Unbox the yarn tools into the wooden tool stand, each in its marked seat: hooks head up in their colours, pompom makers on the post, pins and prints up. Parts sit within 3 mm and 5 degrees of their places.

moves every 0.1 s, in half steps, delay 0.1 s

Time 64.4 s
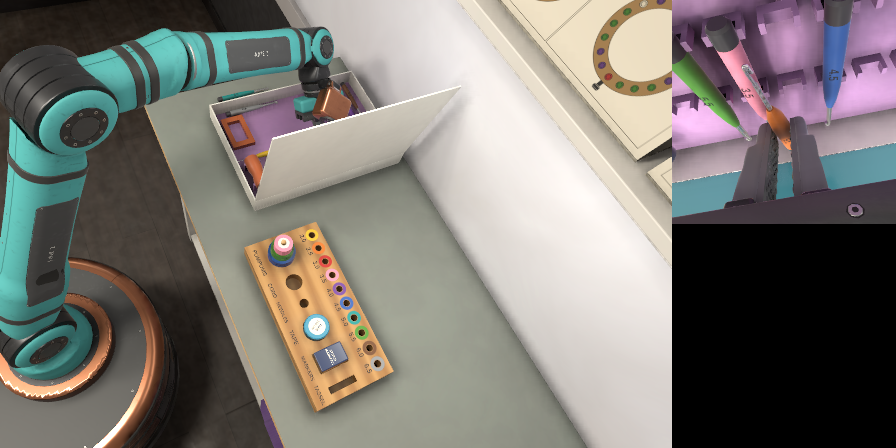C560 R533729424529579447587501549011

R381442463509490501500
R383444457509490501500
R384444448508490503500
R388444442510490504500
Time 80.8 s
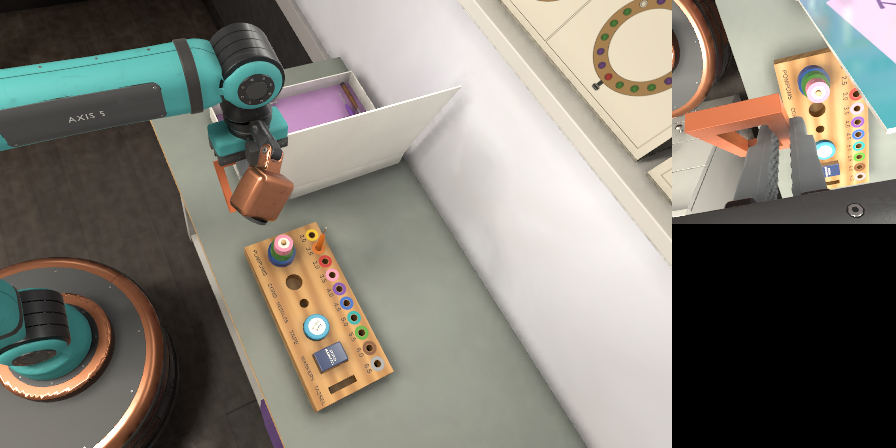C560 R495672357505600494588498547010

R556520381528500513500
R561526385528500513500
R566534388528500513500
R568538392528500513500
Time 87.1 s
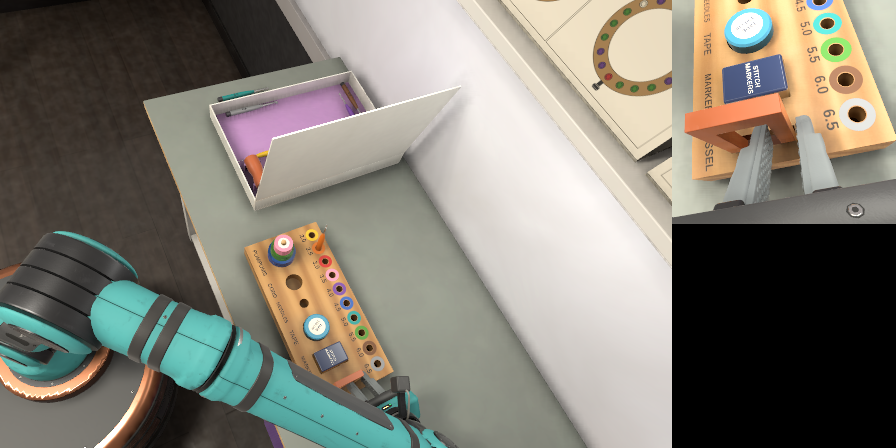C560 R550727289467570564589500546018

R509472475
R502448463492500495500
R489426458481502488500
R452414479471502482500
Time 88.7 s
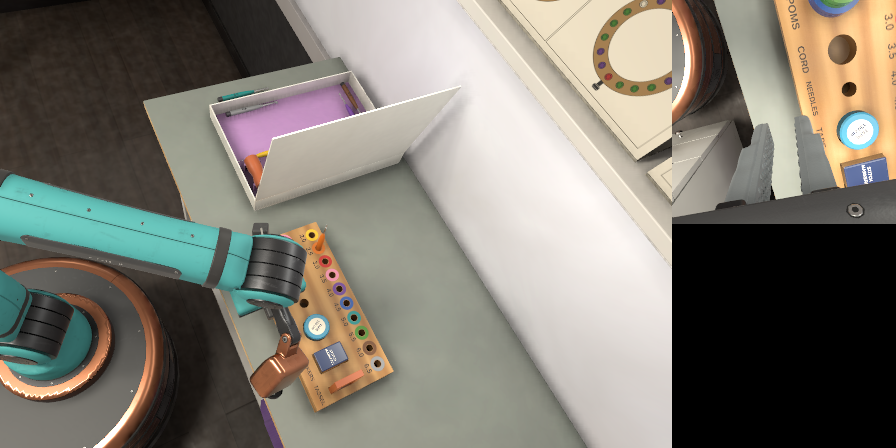C560 R503705320502599514590492544018

R439506613476502485500
R447508611478502486500
R453512612478502486500
R459512614478500486500
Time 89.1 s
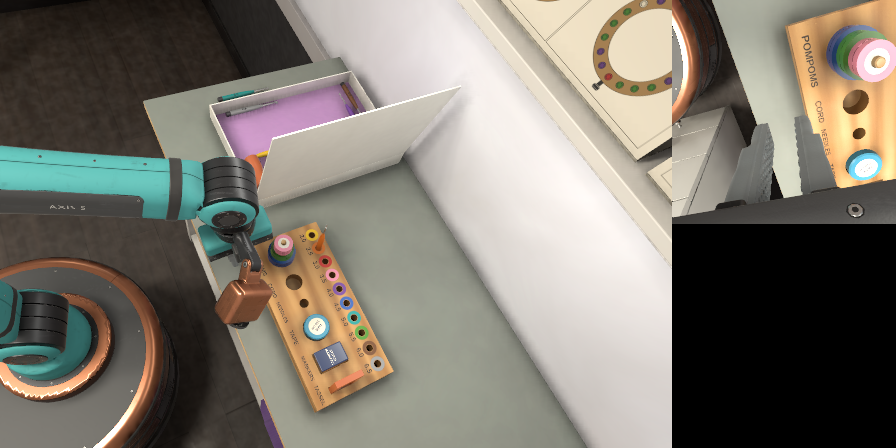C560 R492706339511599499589491544018

R465514615478500486500
R472514620478502486500
R477518623478502486500
R485520632476502485500
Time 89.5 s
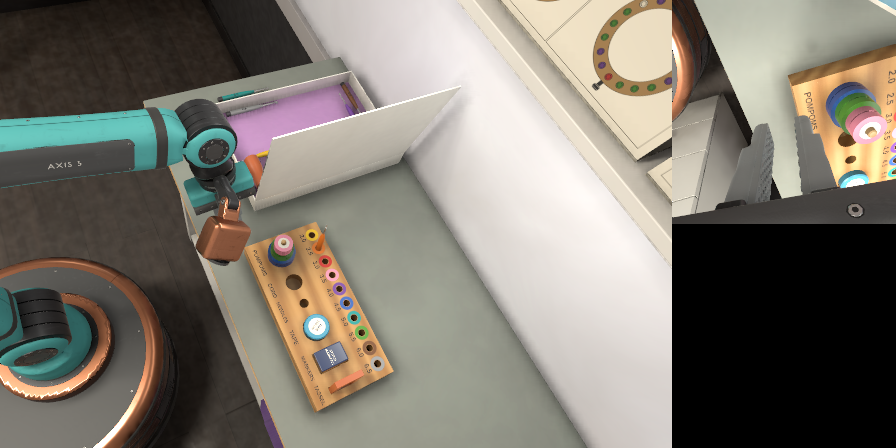C560 R485708358520597485589489544018

R494522641474502486500
R506524648472502485500
R520526652472502485500
R536528653472502485500
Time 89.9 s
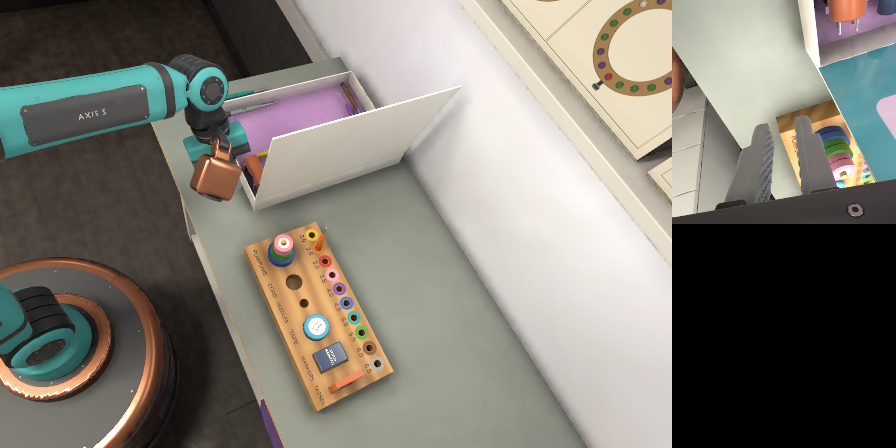C560 R483712381528591470588487545018

R550528650472502487500
R567526646472502487500
R578526639474502489500
R594524629477502488500
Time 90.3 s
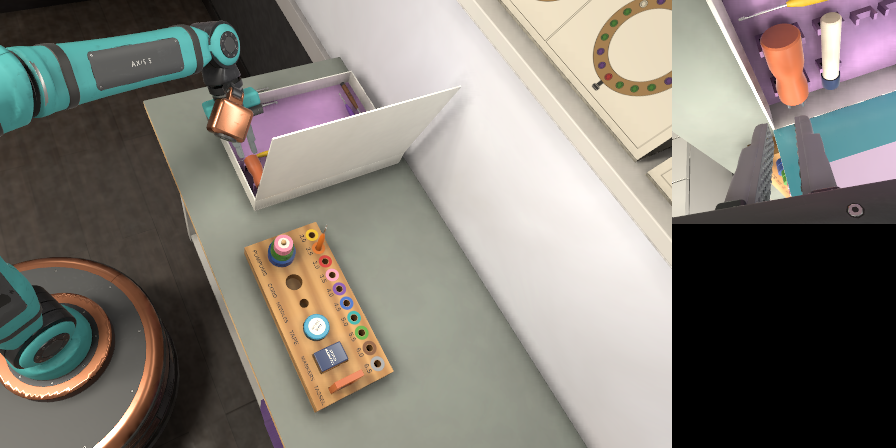C560 R491717407535582455588488546018

R606522621479502489500
R618520609480502490500
R627520603482502491500
R634520596485502493500
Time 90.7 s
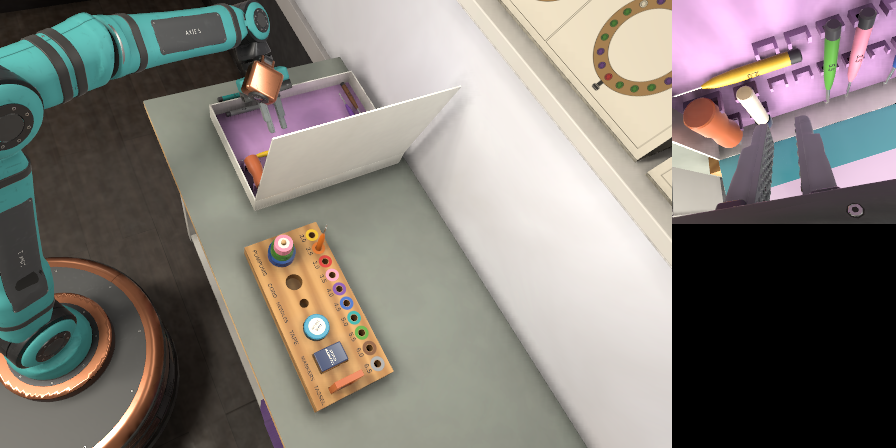C560 R507721428540572444588488546018

R638518589
R639516580495500497500
R634516572497500498500
R621516564
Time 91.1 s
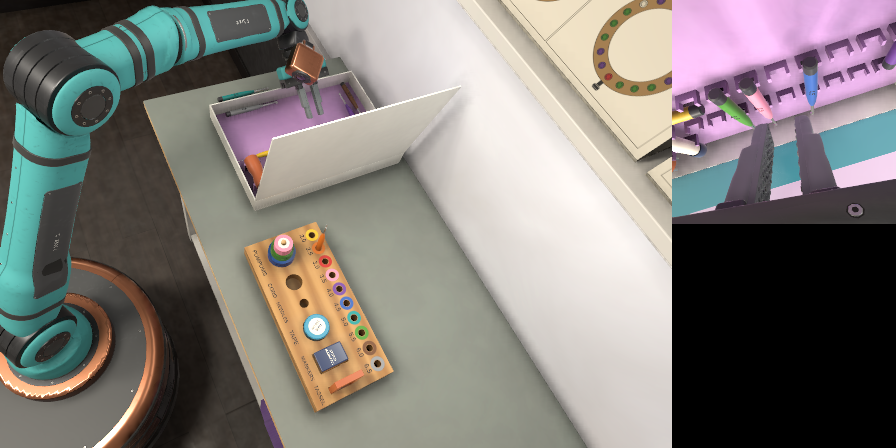C560 R530724445541567438588489546018

R601516557
R576514548500500500500
R554510538
R532506525
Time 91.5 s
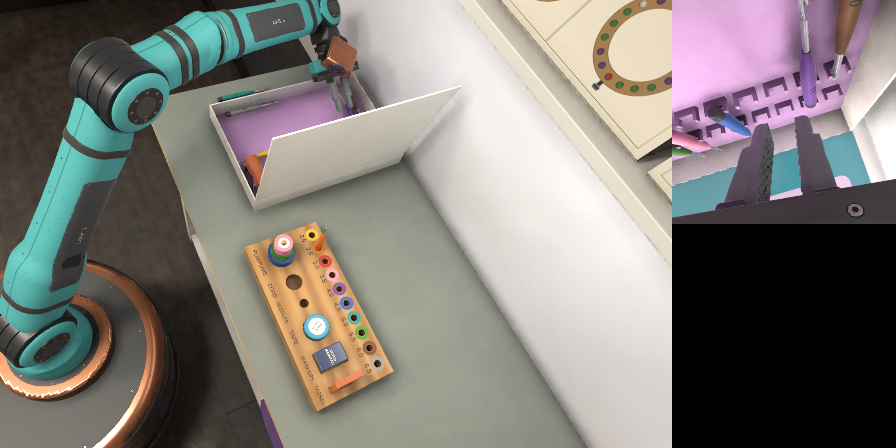C560 R547727456540567437588490546018

hold
hold
R501498498
hold
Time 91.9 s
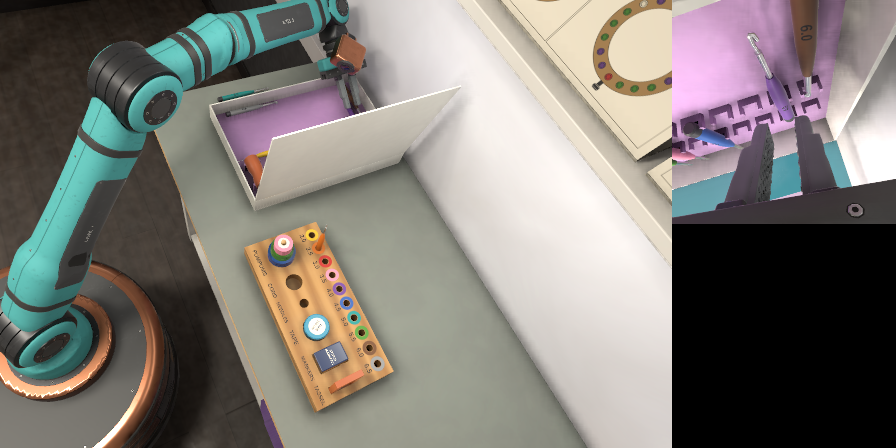C560 R551728459540567437588490546018

hold
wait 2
R500498496
hold
hold
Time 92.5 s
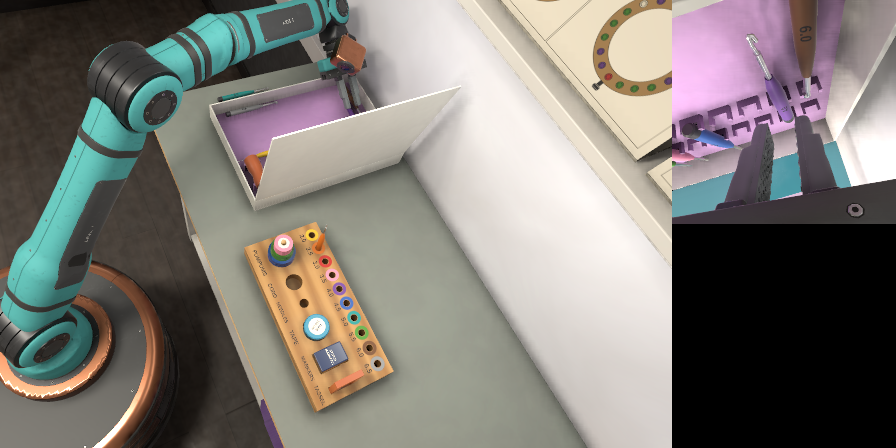C560 R552728459541567437588489546018

hold
R501510498
R502524501
R503532502
R503532502
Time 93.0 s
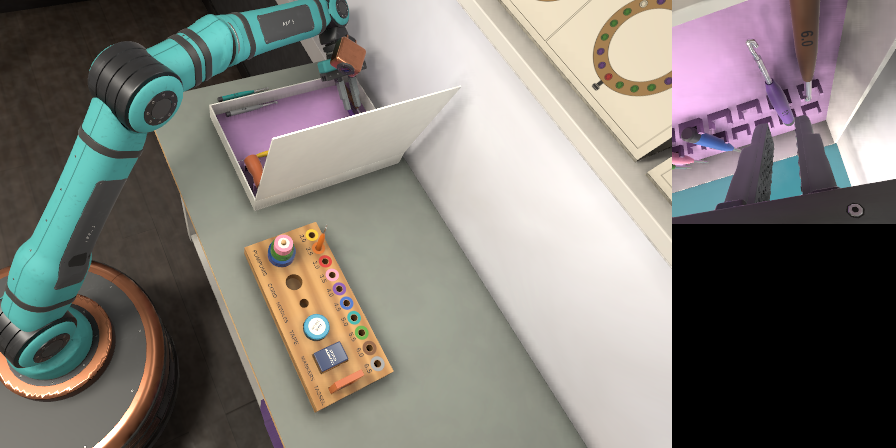C560 R552730459541567437588489546018

R503522499500498500500
R501514498
hold
hold
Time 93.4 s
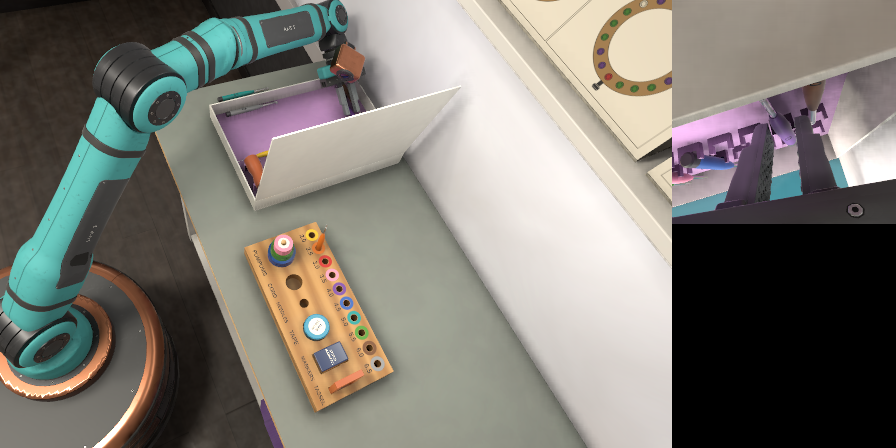C560 R552735460541566437588490547018

hold
R499498497500500500481
hold
hold
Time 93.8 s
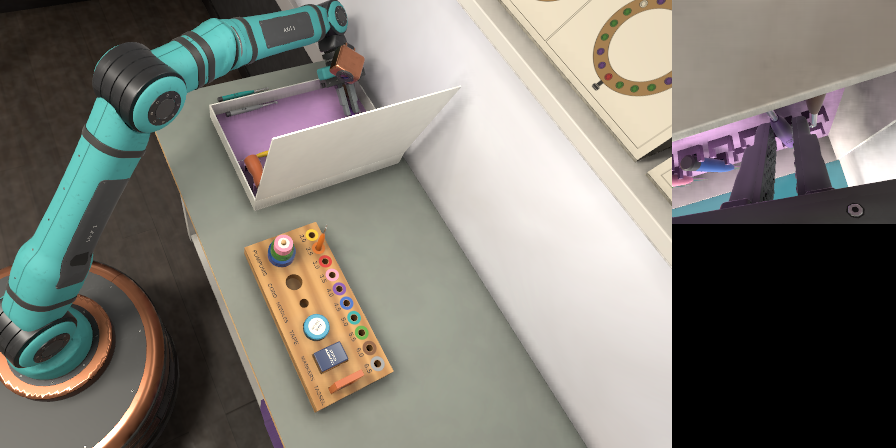C560 R552735460541566437588490547012

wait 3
R497476493
R491454487503502499500
R470430476509504496500
R444422465515504495500
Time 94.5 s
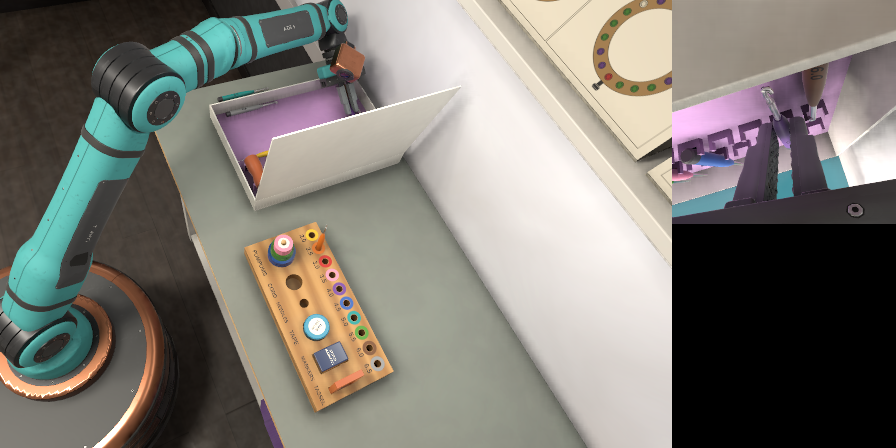C560 R552733459541566437588490546011

R417424452520506494500
R397432442522506495500
R387442436524508496500
R384450432524508496500
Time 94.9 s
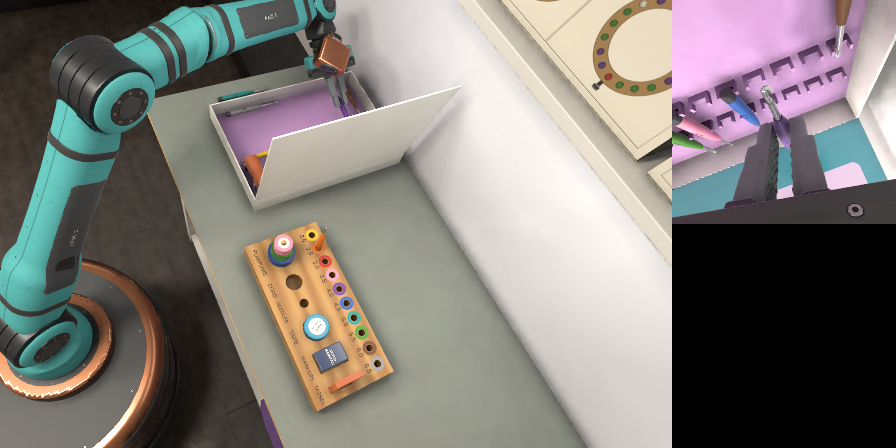C560 R540721452542571443589482542011

R385454428524508496500
R386458422524508496500
R389460417525510497500
R393462411525510497500
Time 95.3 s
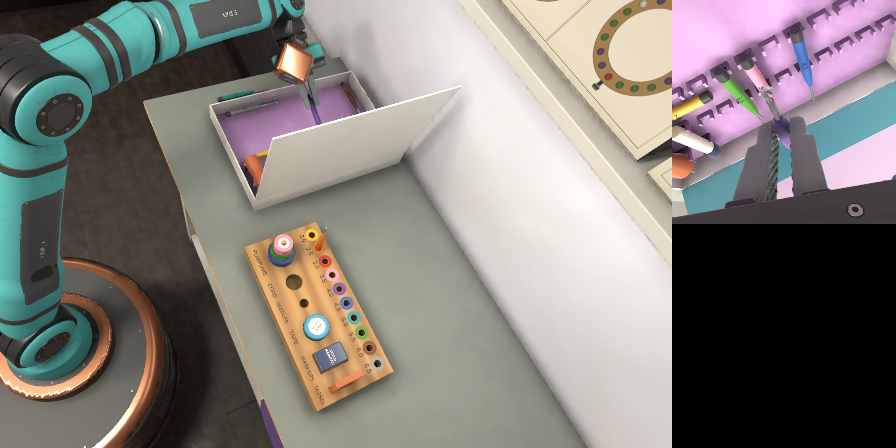C560 R521713440542577452590474536011

R396464406527510498500
R401464402528510496500
R407466397530512498500
R414466392532512499500
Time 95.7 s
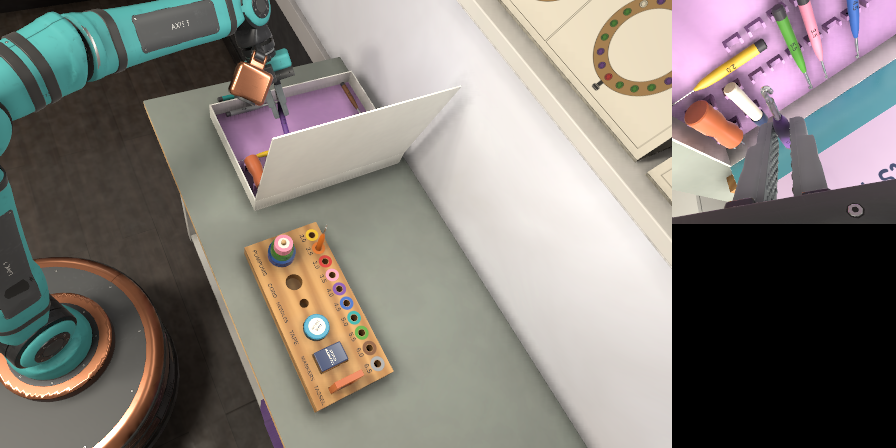C560 R504707425541583462591467526011

R423468386533514497500
R432470379534514498500
R444472375537516497500
R458472372537516497500
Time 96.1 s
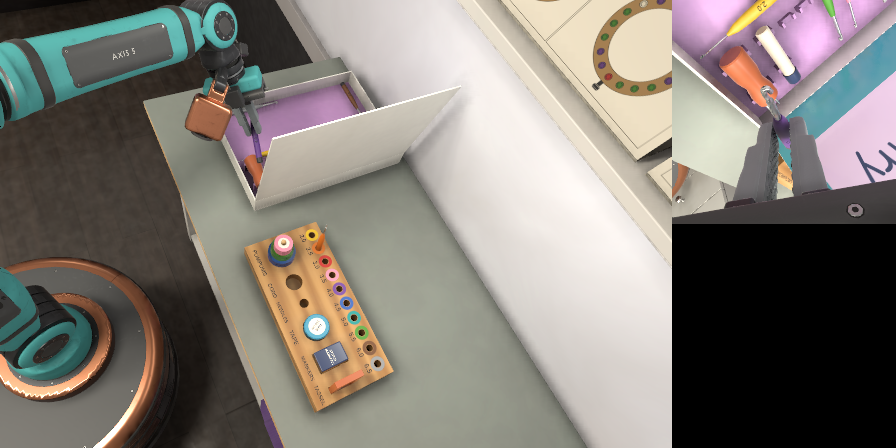C560 R491702406540588476591461512011

R474474368539516498500
R489478368539518498500
R507482372539518498500
R521486381538518500500
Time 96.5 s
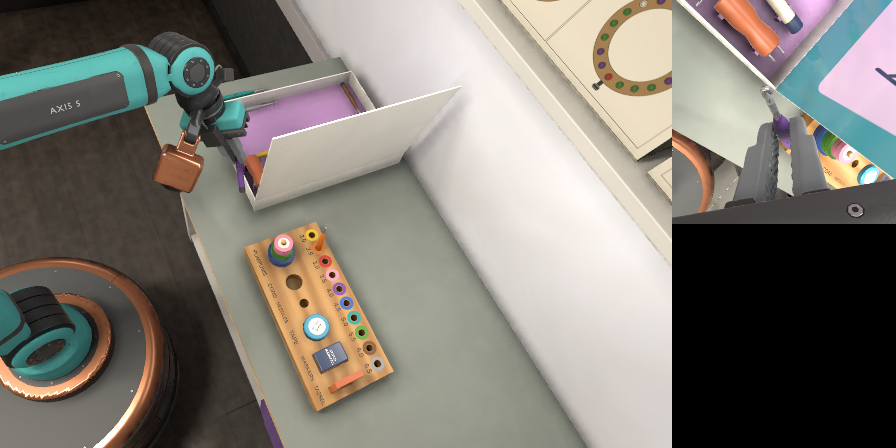C560 R486698384539592493592460494011

R535490392535516501500
R547494399533516500500
R558498404533516500500
R570504407535516501500
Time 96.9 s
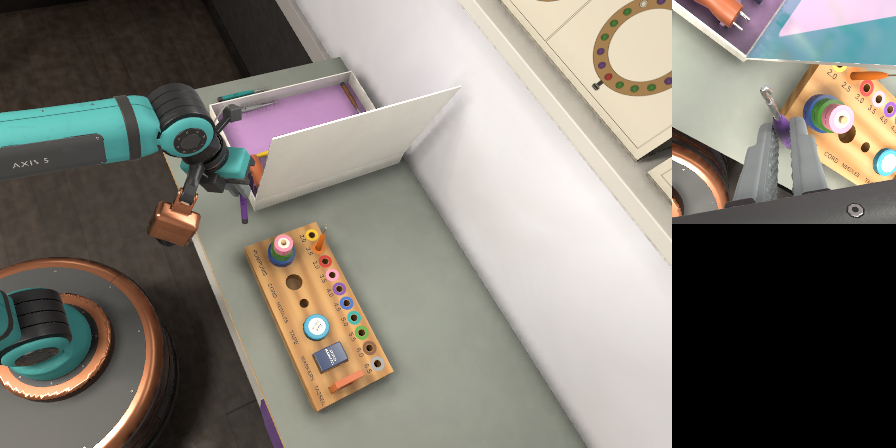C560 R491697365539592510591464477011

R581508409534516502500
R595512413536516503500
R608516419536516503500
R617524427536516503500
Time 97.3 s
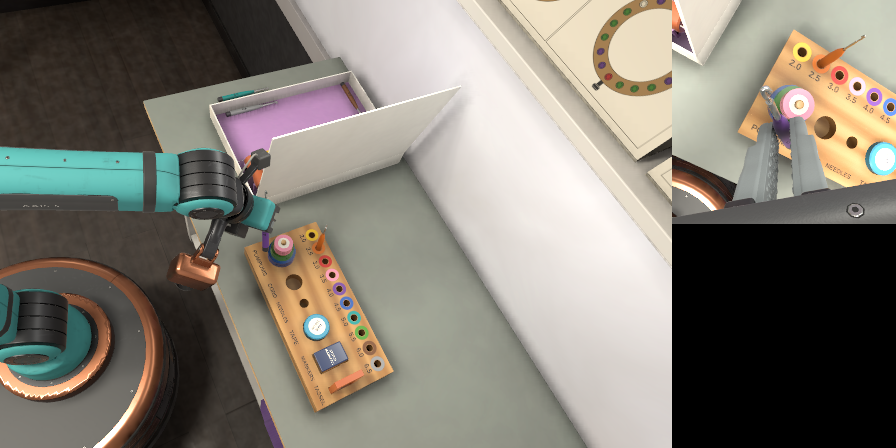C560 R504698350539589525588472462011

R621530434536516503500
R624536445536514503500
R623542454535514505500
R612546469533512507500
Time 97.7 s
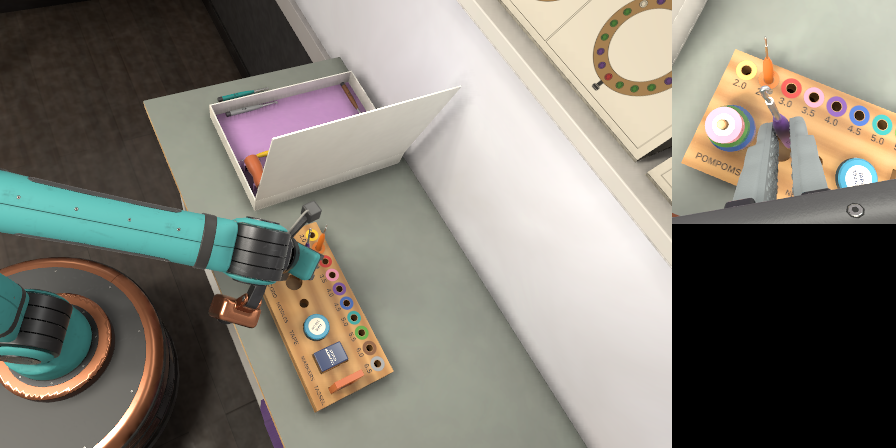C560 R524703339539583540585484450011

R594546479530512505500
R563542490524508503500
R535538496515506502500
R514526500
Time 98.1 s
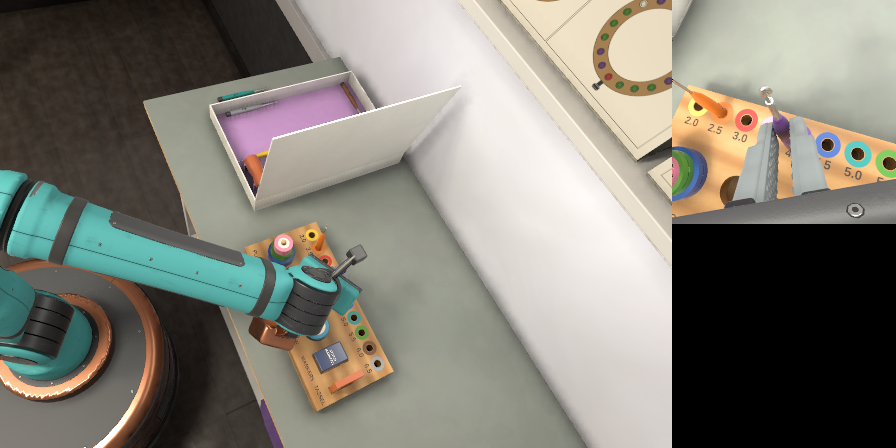C560 R542711335539576552582497443011

hold
hold
hold
hold
hold
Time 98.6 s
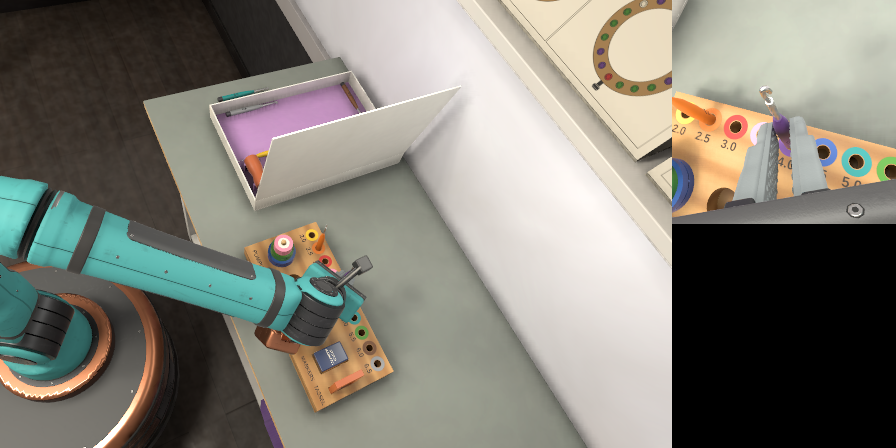C560 R544715335539575554581500442011

R496498502
hold
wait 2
R497496501501500498500
R497500501505500496500
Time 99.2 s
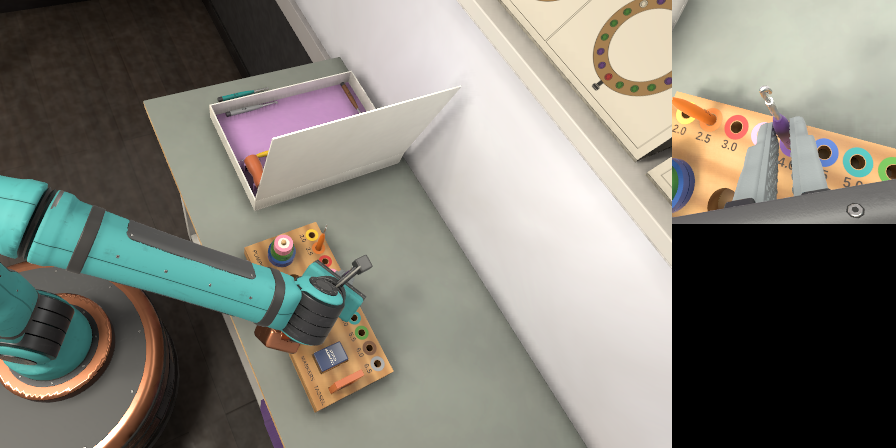C560 R544715335539575554581500442011

R497504501507500493500
R497508501
R497510501
R497512501
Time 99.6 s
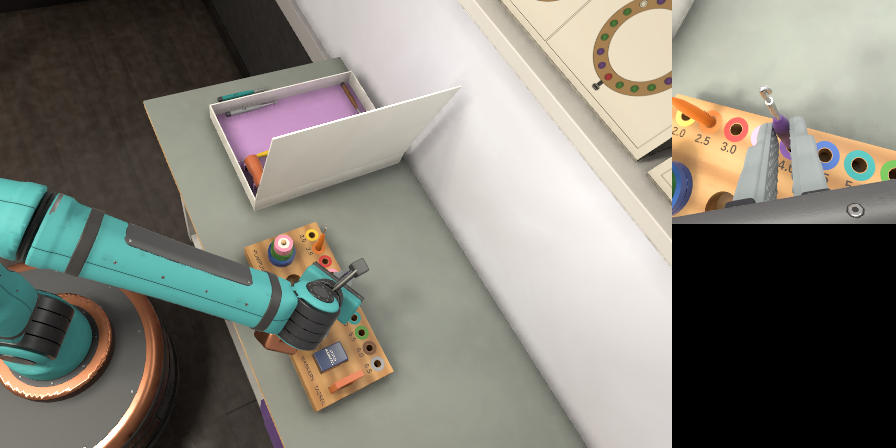C560 R544715335541571557581499442011

R497498501500500500500
hold
hold
hold
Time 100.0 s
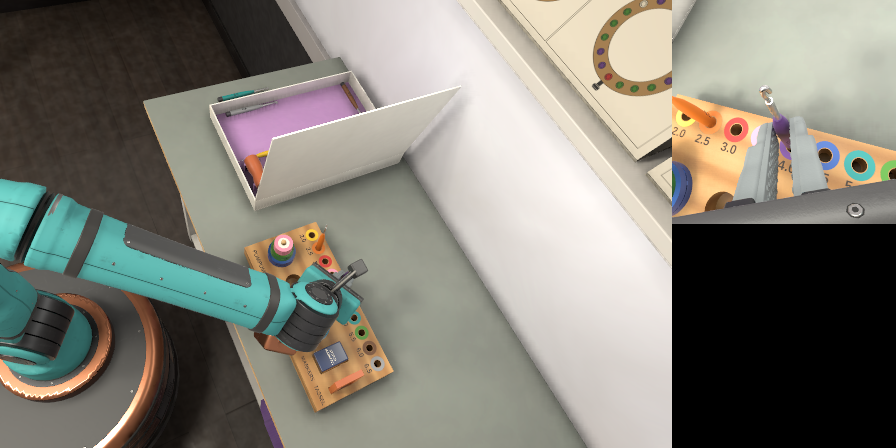C560 R543715335541571557581499442011

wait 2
R497494501
R497490501
hold
R497492501
R497494501
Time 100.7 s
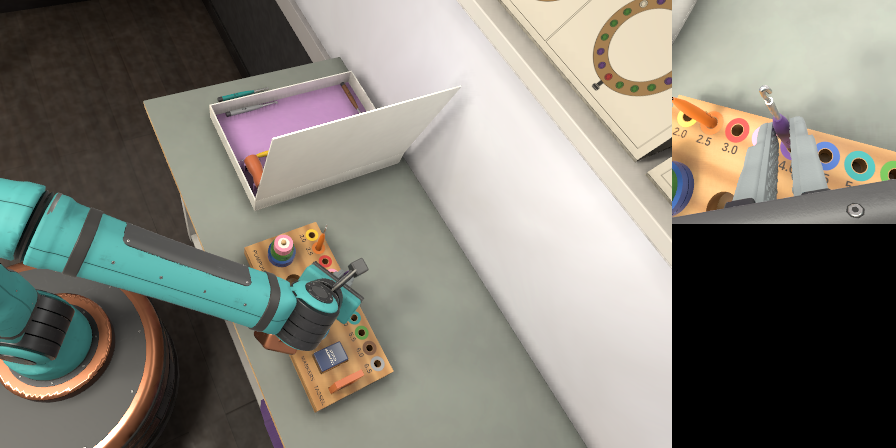C560 R543715335541571557581499442011

hold
hold
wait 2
R498500499499500497500
R498502499
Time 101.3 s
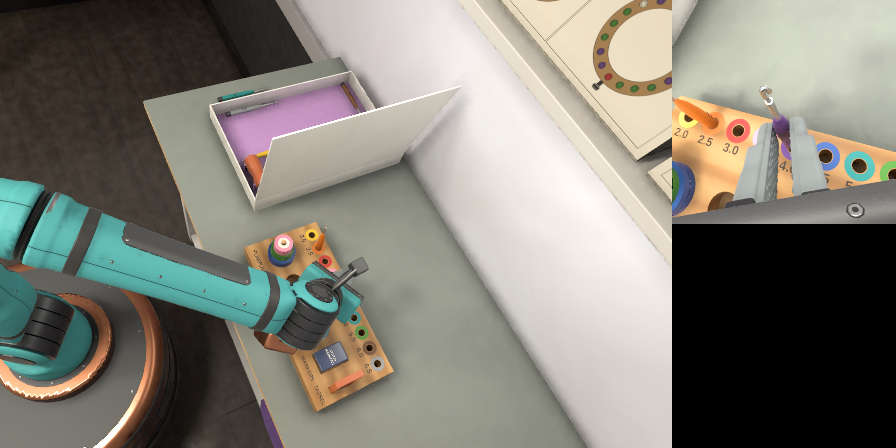C560 R543714335541571557581499442011

R498506499
R497508501
R497510501
R497512501
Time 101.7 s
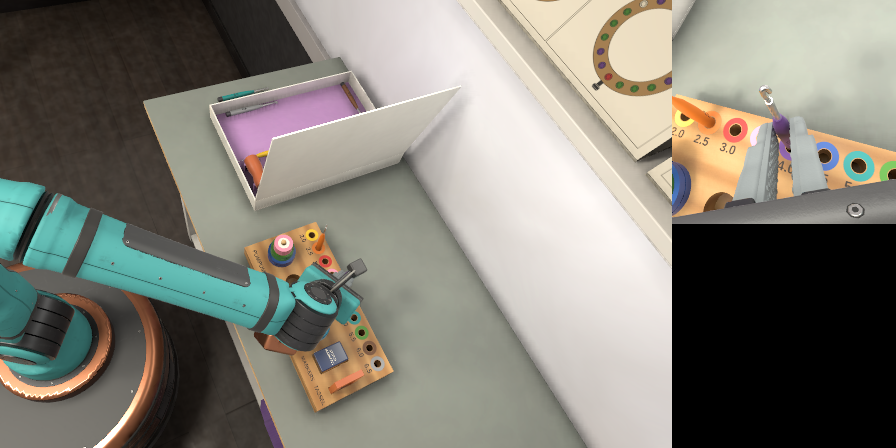C560 R543715335542571557581498442011

R497498501500500500500
hold
R499498502
hold
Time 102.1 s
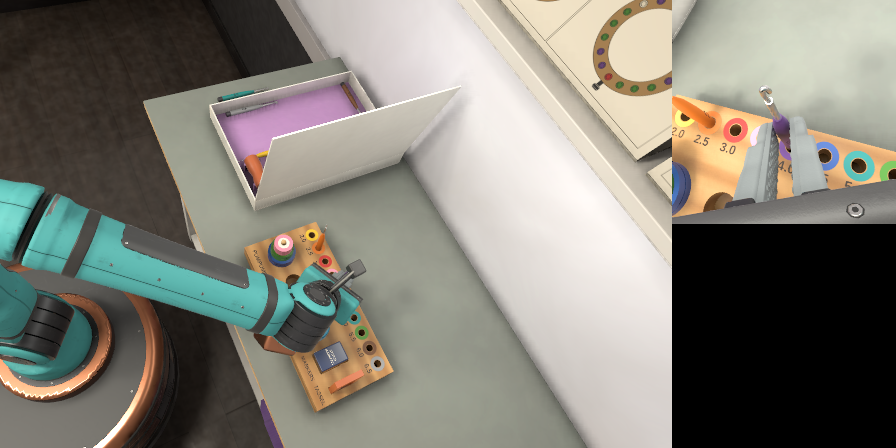C560 R543715335543570557581498442011

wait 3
R499494502
R497490501
R497490501497500501500
R497490501496500502500
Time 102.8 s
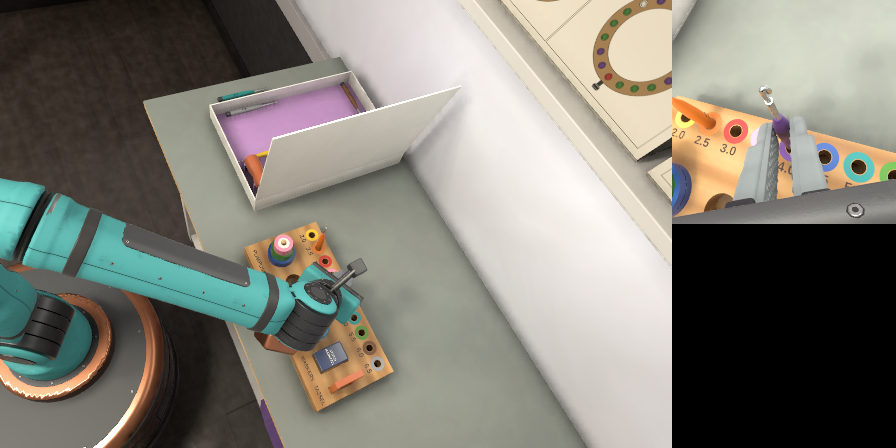C560 R544715335543571557581498442011

hold
R497496501497500501500
hold
hold
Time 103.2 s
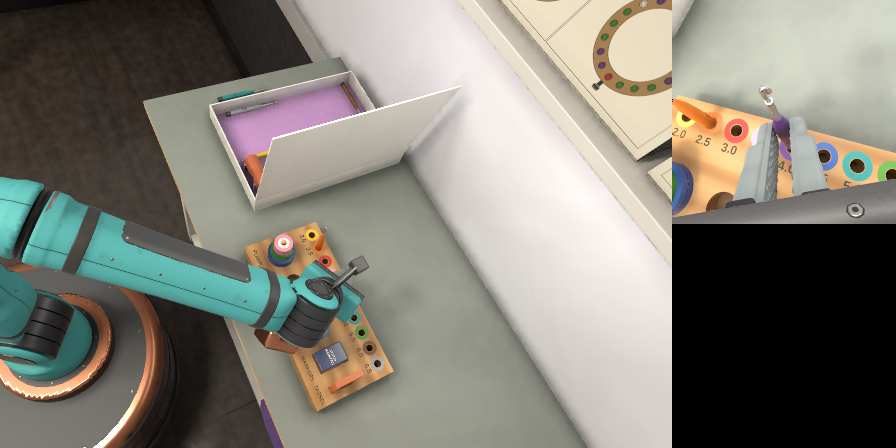C560 R544714335542572555581498442011

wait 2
R499500502
R499502502
R499506502
R497508501
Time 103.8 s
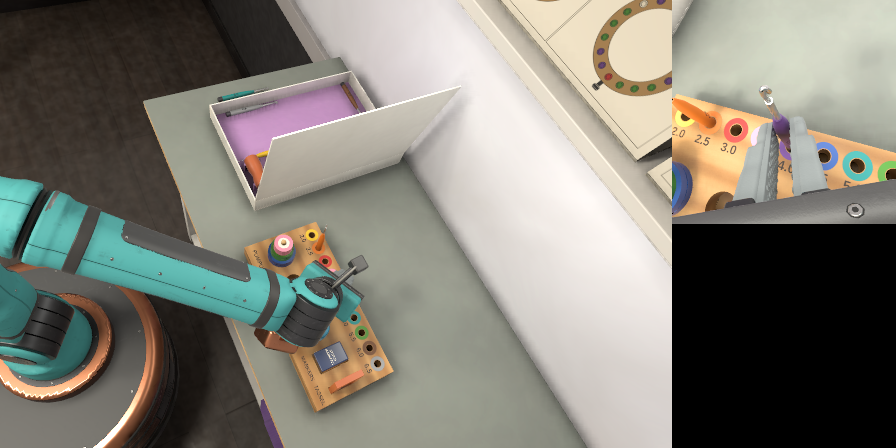C560 R544715335542572555581497442011

R496508500
R497510498
R497514498
R497498501500500500500
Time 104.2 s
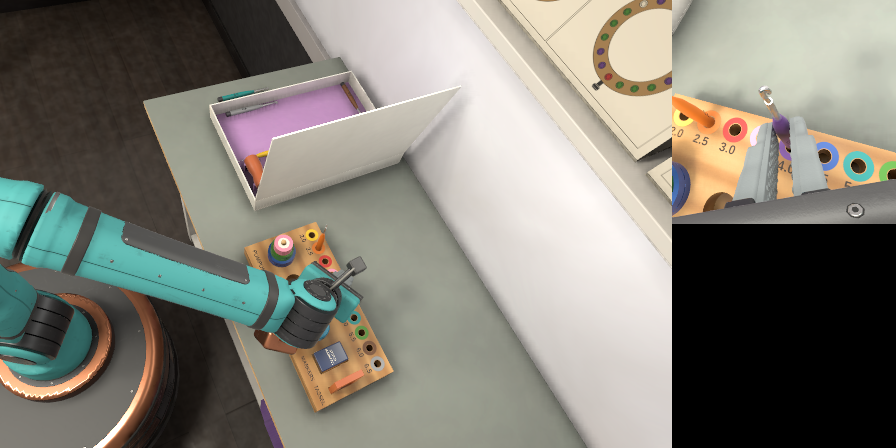C560 R543715335543571556581497442011

R500498500499500502500
hold
hold
R497498501
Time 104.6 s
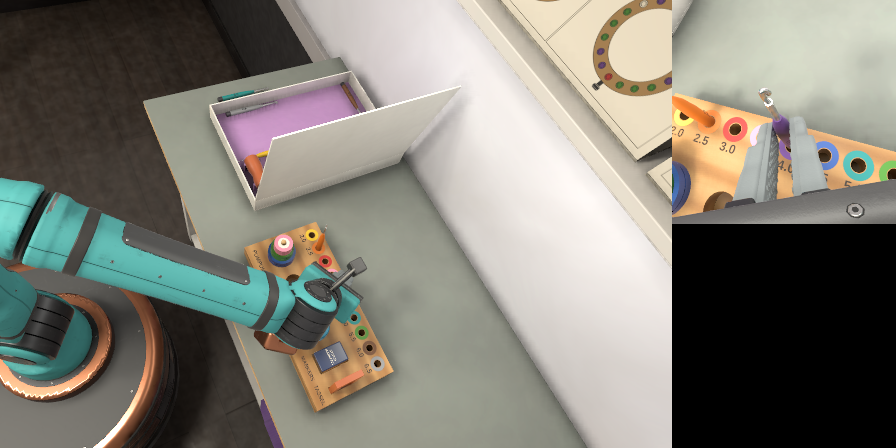C560 R544715335542572556581497442011

hold
hold
R497496501499500502500
R498492499
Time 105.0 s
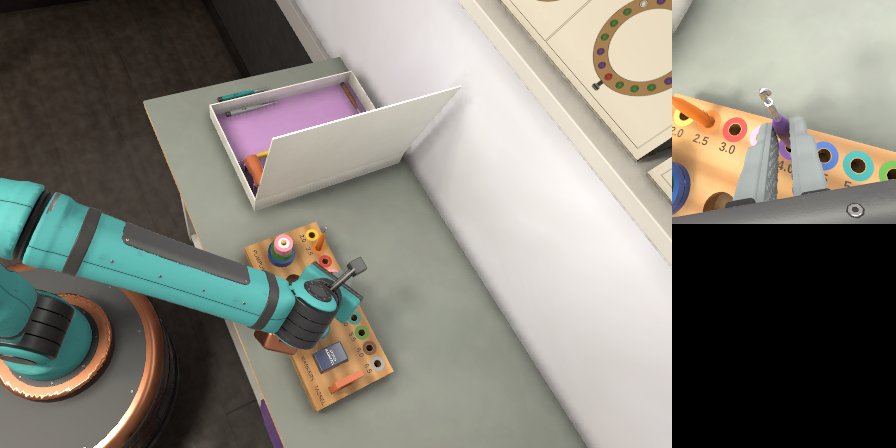C560 R544715335542571556581497442011

R498490499498500503500
R497490498496500502500
hold
hold
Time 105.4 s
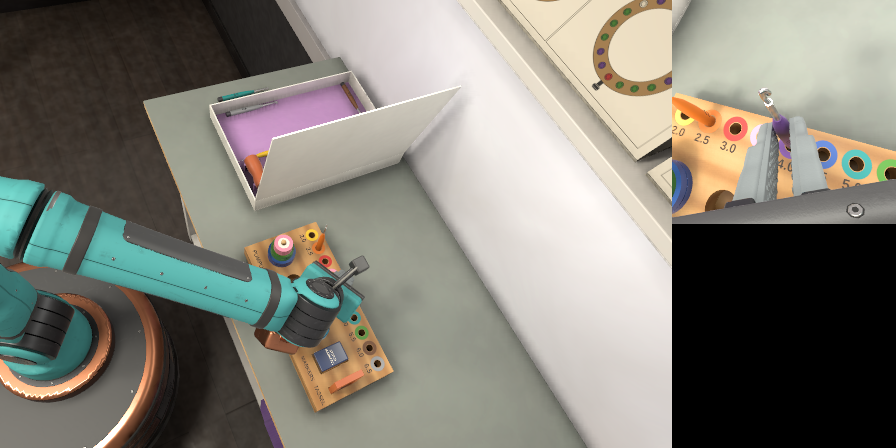C560 R544714335541573555581498442011

hold
R498496499
R497498498
R497500498
R497504498
R498508499499500502500
